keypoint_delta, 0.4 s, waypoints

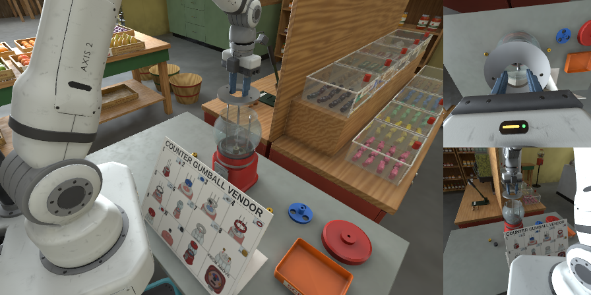R 61 336 697, 0 100 0, 71 0 -70, 40. Base. Camera 722, 1 63 78, 100 -2 0

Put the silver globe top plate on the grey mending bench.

R428489506488499502512499498 B500500500
